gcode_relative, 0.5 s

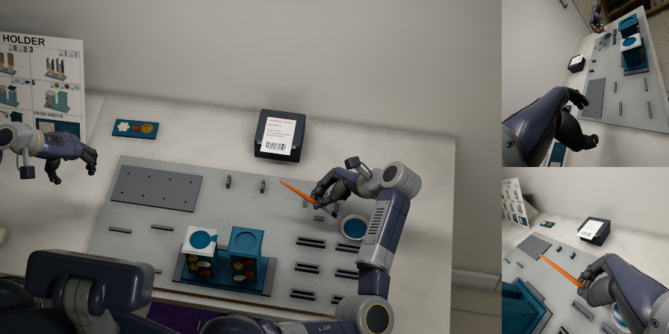R 563 -309 131, -38 61 -70, 92 30 -24, 3, tips 17 37 124, 24 56 127, 6 54 124, -10 42 57, -20 38 53. L 484 240 222, 1 0 -100, -58 82 0, 60, tips 14 -9 124, 24 -84 125, 6 -84 125, -10 -40 66, -21 -39 60. Base. Camera -415 -357 1621, 57 12 -81, 18 -98 -2

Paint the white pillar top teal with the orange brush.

T1 G91 G1 X-37.4 Y97.4 Z51.6 A-0.4 B-0.1 C0.0 S0.0
T2 G91 G1 X0.0 Y0.0 Z0.0 A0.0 B0.0 C0.0 S59.7
